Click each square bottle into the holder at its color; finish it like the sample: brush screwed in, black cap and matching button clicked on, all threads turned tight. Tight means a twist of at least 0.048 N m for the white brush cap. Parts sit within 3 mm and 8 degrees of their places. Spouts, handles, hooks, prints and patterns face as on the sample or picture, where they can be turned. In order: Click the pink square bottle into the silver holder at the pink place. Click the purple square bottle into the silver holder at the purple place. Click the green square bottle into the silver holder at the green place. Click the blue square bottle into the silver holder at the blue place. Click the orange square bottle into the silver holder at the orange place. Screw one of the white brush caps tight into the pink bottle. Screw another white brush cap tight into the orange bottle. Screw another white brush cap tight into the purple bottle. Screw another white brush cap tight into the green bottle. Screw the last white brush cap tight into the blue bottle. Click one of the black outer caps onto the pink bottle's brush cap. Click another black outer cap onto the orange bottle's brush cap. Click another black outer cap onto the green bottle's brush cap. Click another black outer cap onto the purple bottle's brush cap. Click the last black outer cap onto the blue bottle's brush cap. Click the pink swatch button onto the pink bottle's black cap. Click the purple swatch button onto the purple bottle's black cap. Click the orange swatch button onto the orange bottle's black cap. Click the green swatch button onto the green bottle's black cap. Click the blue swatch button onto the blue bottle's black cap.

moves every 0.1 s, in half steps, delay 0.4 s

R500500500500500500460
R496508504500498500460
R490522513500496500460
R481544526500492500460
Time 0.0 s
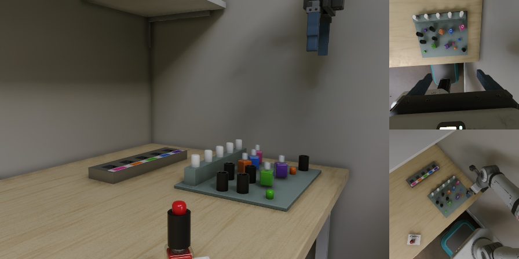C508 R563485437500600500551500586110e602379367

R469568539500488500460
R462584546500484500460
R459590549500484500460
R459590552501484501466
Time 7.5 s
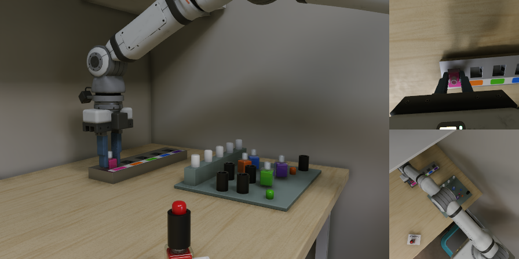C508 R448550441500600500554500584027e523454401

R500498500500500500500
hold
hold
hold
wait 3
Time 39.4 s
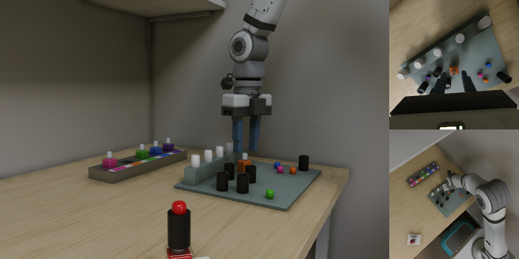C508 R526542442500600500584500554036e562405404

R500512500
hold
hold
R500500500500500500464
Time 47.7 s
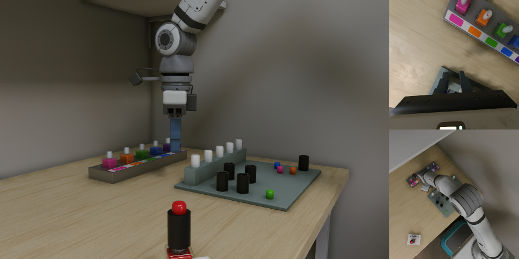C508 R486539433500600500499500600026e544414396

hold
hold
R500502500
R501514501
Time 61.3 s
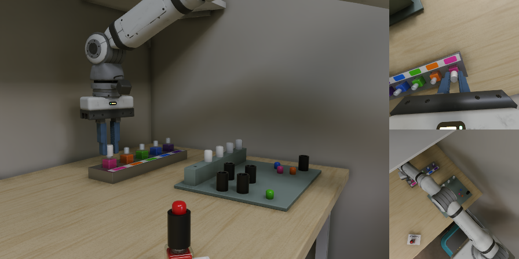C508 R448543442501600500426501432018e523450401

hold
R501500501500538500500
R501500501500576500500
R500502500500596500500
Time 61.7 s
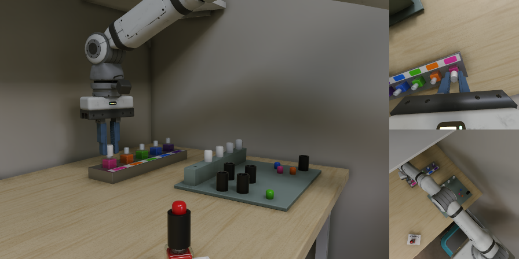C508 R448543442501600500426501432018e523450401

R500502500501606499500
R500504500501610499500
R500504500500612500500
R500504500500612500500
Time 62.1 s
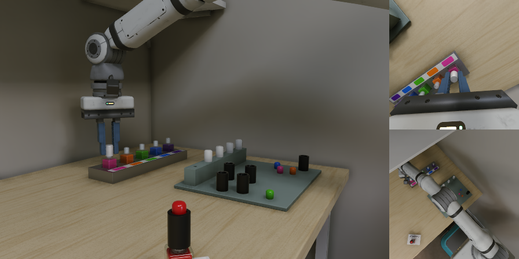C508 R448543442501600499407501463018e524450401

R500504500501612499500
R500504500501612499500
R500504500500612500500
R500504500500612500500
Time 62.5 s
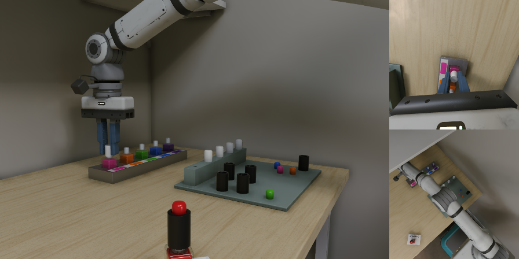C508 R448544442501600499409501542018e523451401

R500504500500612500500
R500504500500610500500
R500504500500610500500
R500504500499612499500
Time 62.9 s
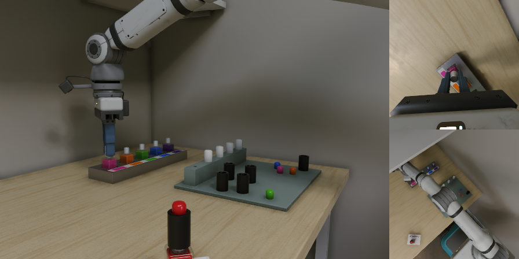C508 R448544441501600499470501595018e524450401

R500504500499612499500
R500504500501612499500
R500504500501612499500
R501504501500612500500
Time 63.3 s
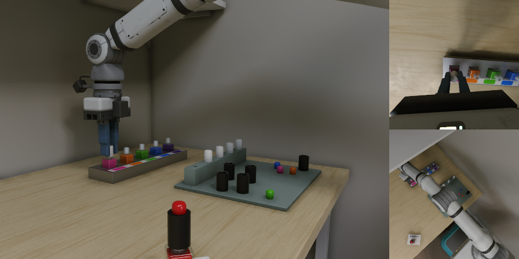C508 R448544441500600499550500587018e524450401

R501504501500612500500
R501504501500612500500
R501504501500610500500
R501504501501602499500
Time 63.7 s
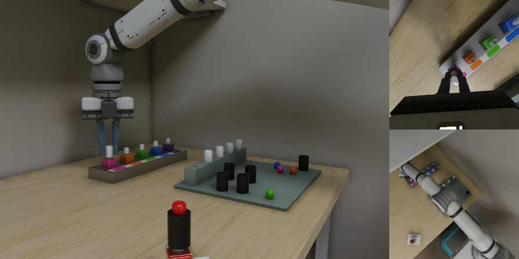C508 R448544441501600499598499522018e523451401

R500504500501594499500
R499504499500584500500
R499504499500574500500
R500502500500564500500
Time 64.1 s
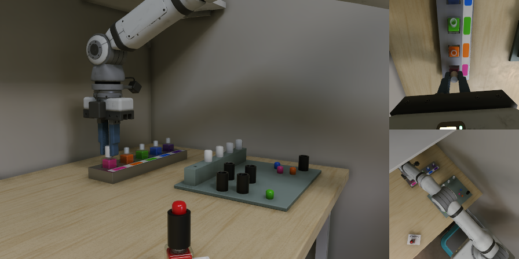C508 R448544442500600499583500444018e524450401

R500502500500552500500
R500502500500530500500
hold
hold
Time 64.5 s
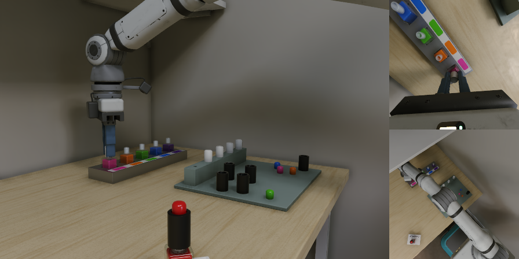C508 R448544441501600500543499410018e523451401

R500502500500500500510
R500502500500500500508
hold
hold
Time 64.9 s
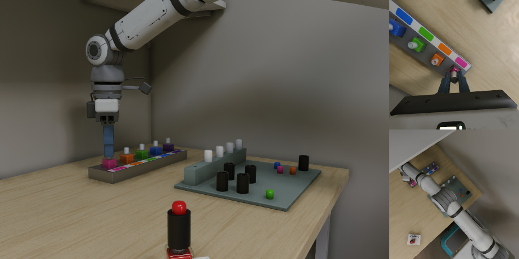C508 R448544441501600500520500402018e523451401

R500496500
R500484500
R503470500
R507462498500498500500
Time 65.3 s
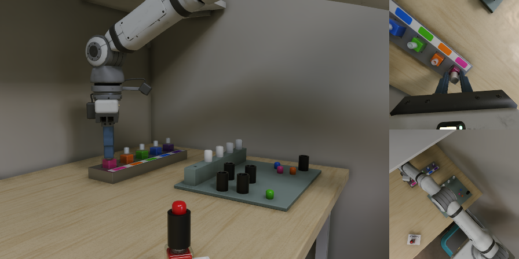C508 R448545442501600500520500402026e523451401

R514462500500494500500
R537474499500484500500
R564490497500474500500
R579498495500466500500
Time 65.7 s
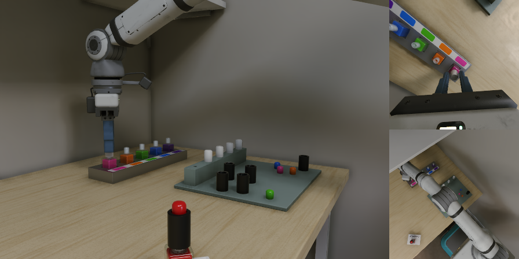C508 R448542442501600500520500402026e524449400

R582502495500464500500
R582504495500464500500
R581504496500464500500
R581502496500464500500
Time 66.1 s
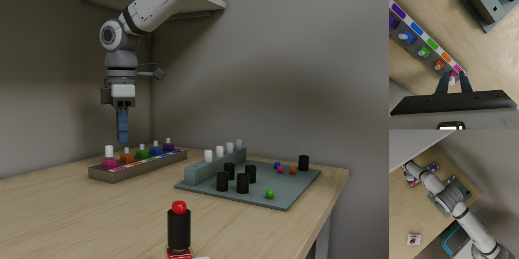C508 R458536441500600500534500406026e529437400

R583502496500464500500
R582502495499466499500
R582504495500466497500
R581504496501464499500
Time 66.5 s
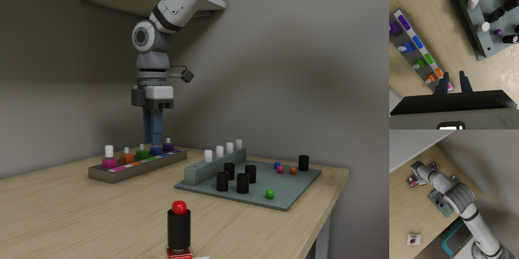C508 R475537440500600500558500419026e537424400

R578502496500466500500
R562502495499474499500
R542502499499482499500
R520500499500490500500
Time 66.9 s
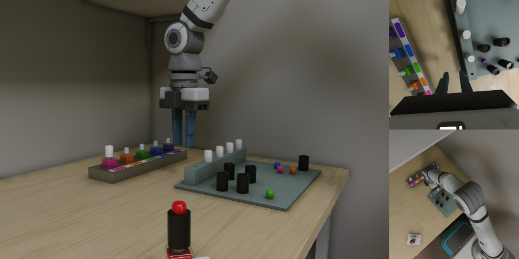C508 R491538439500600500575500434026e546414400

hold
hold
hold
R500514500
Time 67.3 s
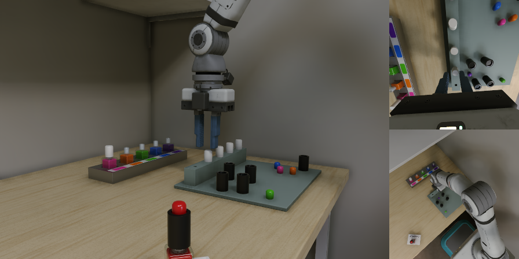C508 R504538438500600499587500451026e552409400

R500528500
R499534499500500497500
R499530499
R500518500
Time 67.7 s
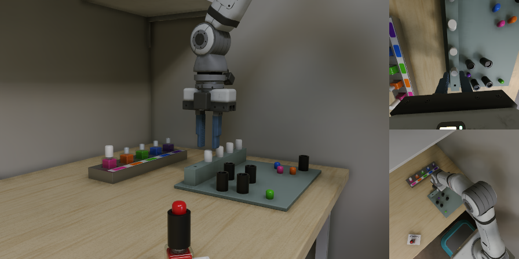C508 R505538438500600500588500452026e552409400

hold
hold
R500498500501500501475
hold
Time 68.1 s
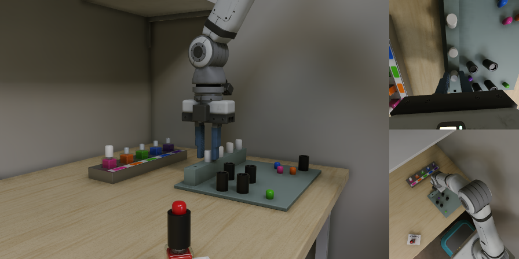C508 R505545438501600499588499452026e549412402

R500500500500500500500
hold
hold
hold
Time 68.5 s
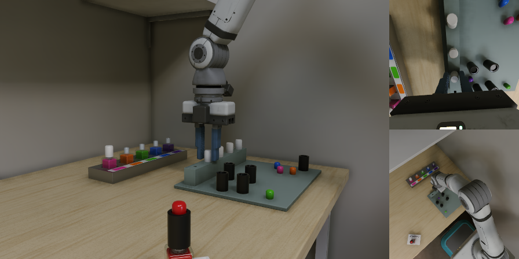C508 R505545438501600500588500452023e549413402

R500482500
R500462500
R499448499
R494446500500498500500
R469458509500486500500
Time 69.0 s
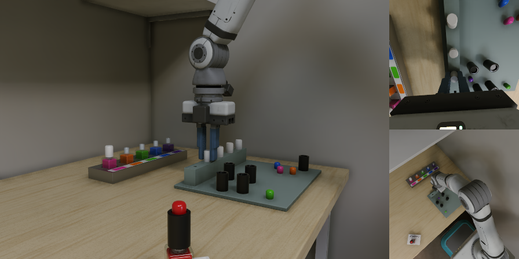C508 R505545438501600500588499452017e549413402

R441476519500472500500
R423490523499464499500
R416496525500462500500
R416496525500460500500
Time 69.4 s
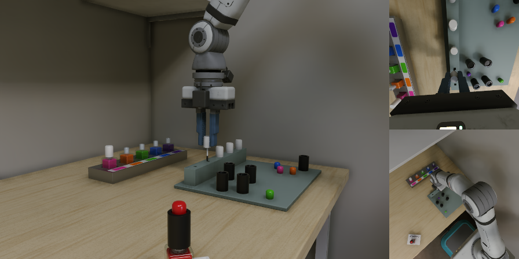C508 R504536438501600500588499452017e553408399

R416496525500460500500
R416496525499460501500
R416496525499460501500
R416494525501460501500
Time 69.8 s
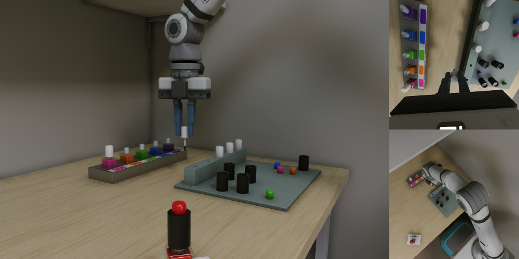C508 R489532443501600500597499475017e547414400

R417496524501462501500
R434496520501470501500
R454498514500472500500
R476496508499450501500
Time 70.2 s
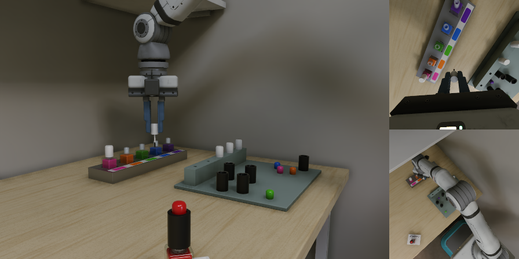C508 R471531449501600499600499505017e537427403

R492498503499422501500
R499498501500404503500
R500500500501394501500
R500500500500390500500
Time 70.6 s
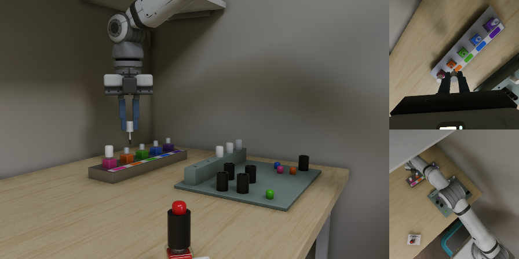C508 R457531453502600500596499529017e530441405

R501500499500388500500
R501500499500388500500
R501498499500388500500
R500498500500388500500
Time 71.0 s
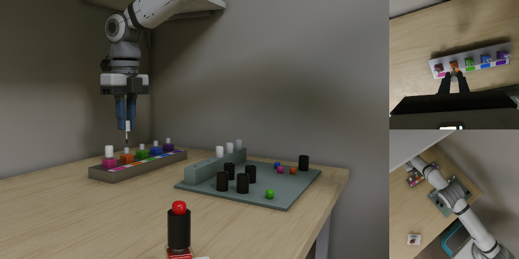C508 R455531453500600500557500582017e530442406

R500498500500388500500
R500500500500388500500
R500500500500388500500
R500500500500388500500
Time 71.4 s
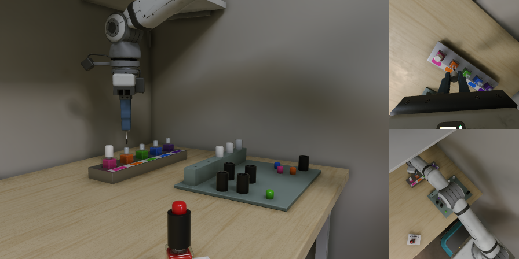C508 R455531453501600500478500597017e530442406

R500498500499390501500
R501498499499396501500
R501500501500410500500
R500500500500444500500
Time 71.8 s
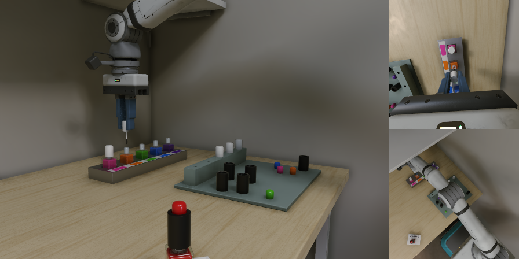C508 R455531453501600500418501558017e529442406

hold
hold
hold
R500508500
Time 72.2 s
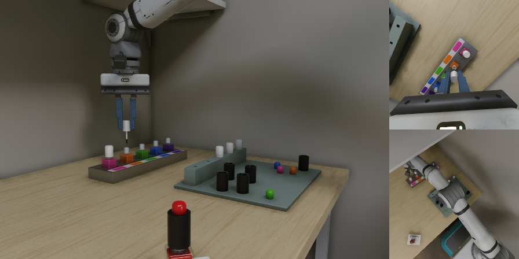C508 R455531453500600499401500483017e530442406

R500520500
R500534500
R500542500500498500500
R500536500
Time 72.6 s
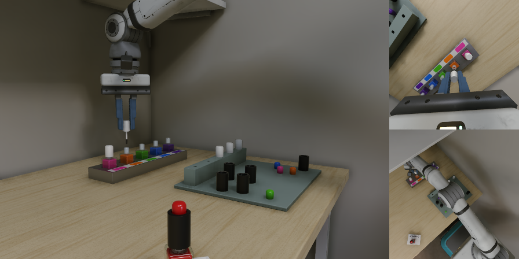C508 R455531453501600499405500467017e530443406

R500522500
R500512500
R500506500
R500504500
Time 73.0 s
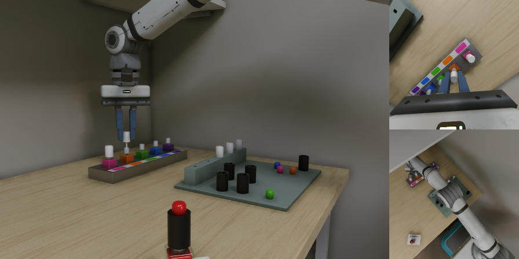C508 R455537453501600499406500467017e528446406

R500502500
R500502500
R500502500
hold
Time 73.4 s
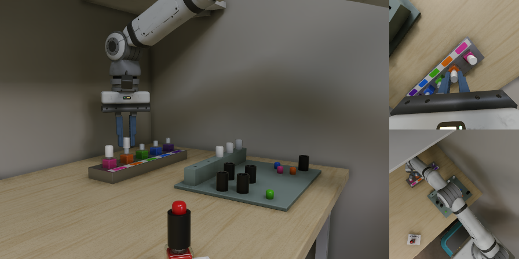C508 R455541453501600499406500467017e528448407

hold
hold
R500508500500500500505
R500516500500508500500
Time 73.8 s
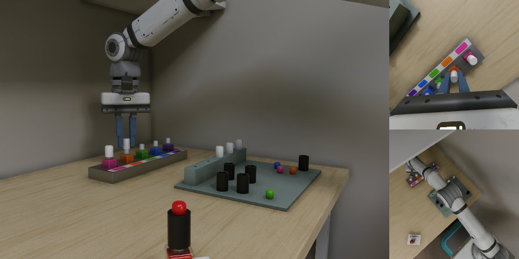C508 R455542453501600499406500467017e528448407

R500512500501540499500
R500508500501576499500
R500506500500598500500
R500506500500608500500
R500506500501612499500
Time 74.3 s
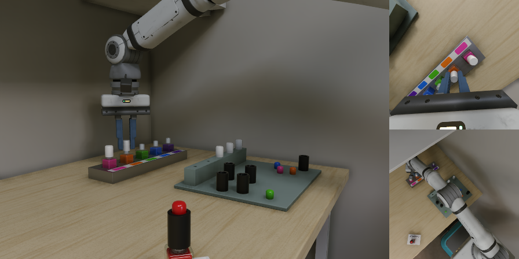C508 R455543453501600499404500472017e528449407

R500506500501614499500
R500506500500614500500
R501506501500612500500
R501506501501612499500
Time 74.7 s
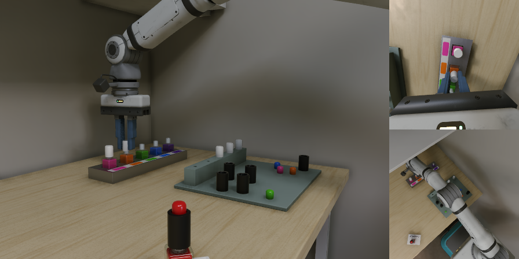C508 R455543453501600499410501543017e528449407

R501506501501614499500
R501506501500614500500
R501506501500614500500
R501506501500614497500
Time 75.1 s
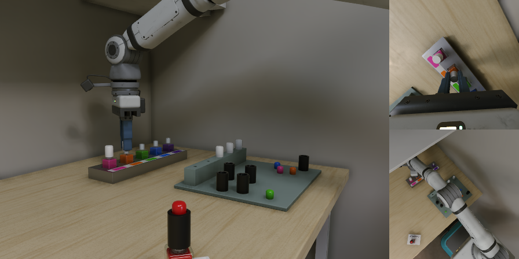C508 R455543453501600499470501595017e528449407

R501506501500612497500
R501506501500612500500
R501506501500614500500
R501506501501614499500
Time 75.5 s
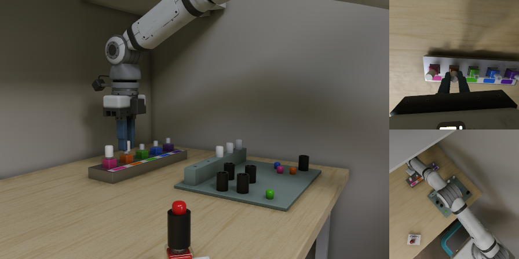C508 R455543453501600499551500586017e528449407

R500506500501614499500
R500506500501614499500
R501506501500612500500
R501506501500612500500
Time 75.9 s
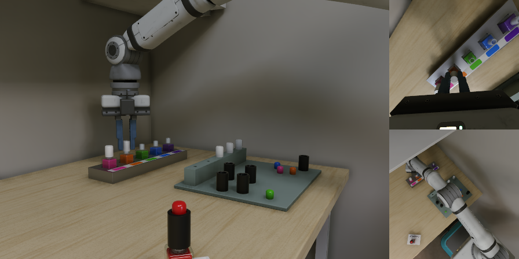C508 R455543453501600499598499521017e528450407

R501506501500614500500
R500506500501614499500
R500506500501612499500
R500506500500606500500
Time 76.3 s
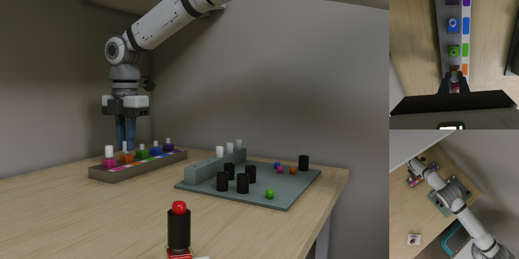C508 R455543453501600499581499442017e527450407

R501506501500594500510
R501506501500558500506
R500506500500522500500
hold
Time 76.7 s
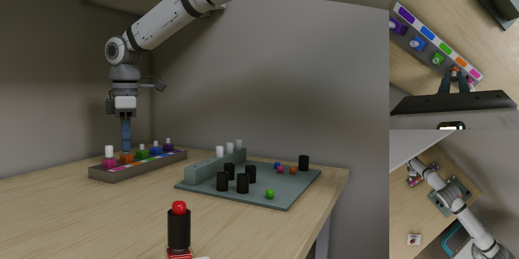C508 R455543453501600499513499401017e527450407

R501498499500494500500
R500498500500466500500
R500498500500432500500
R501496499500408500500
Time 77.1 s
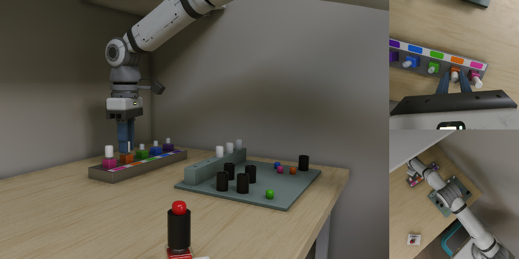C508 R455544453501600499478499403023e527450407

R501496499500396500500
R500498500500390500500
R500498500499388501500
R500498500499388501500
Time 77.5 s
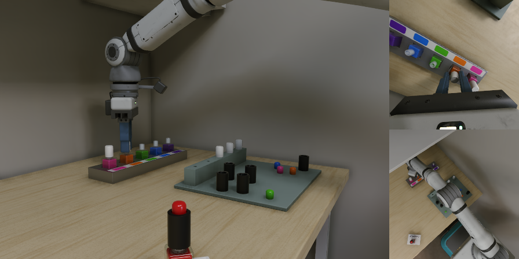C508 R455544453501600499503499400023e527450407

R501498501500388500500
R500500500500388500500
R500500500500388500500
R501500499500388500500
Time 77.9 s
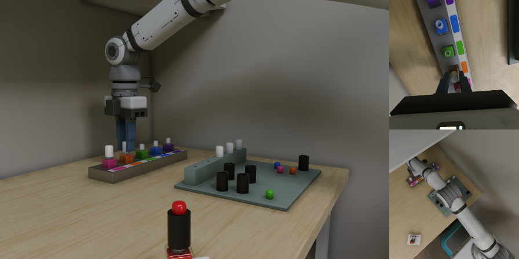C508 R455544453501600499574499432023e527450407

R501500499500388500500
R500500500500388500500
R500500500500388500500
R500498500499388499500
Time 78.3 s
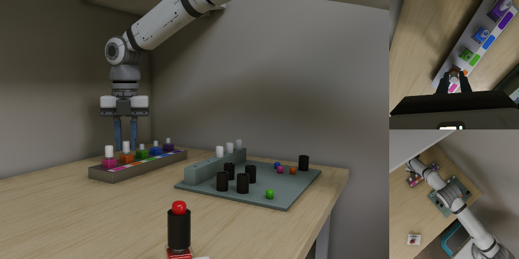C508 R455544453501600499600499509023e527450407

R500498500499388499500
R500500500499388501500
R500500500499388501500
R501498501500388500500
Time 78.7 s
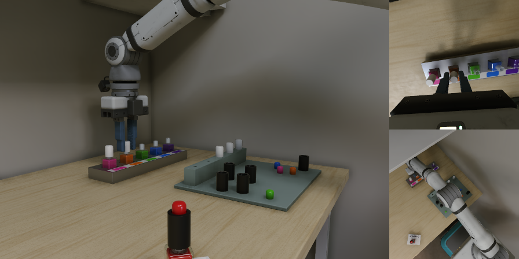C508 R455544453501600500561500580023e527449407

R500500500500390500500
R501500499500390500500
R501500499499388501500
R500498500499388501500
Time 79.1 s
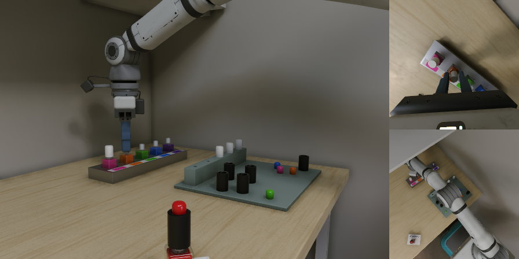C508 R455543453501600499472501596023e527450407

R500498500500388500500
R500500500500388500500
R500500500499390501500
R501500501499400501500
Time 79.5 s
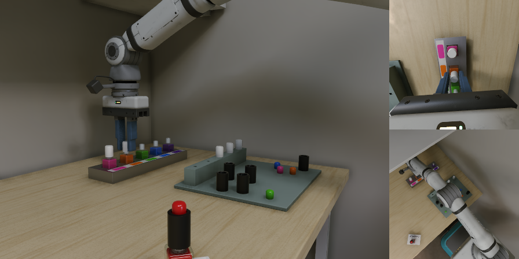C508 R455544453501600499410501544023e527449407

R500498500500416500500
R500498500501450501500
R500500500500482500500
hold
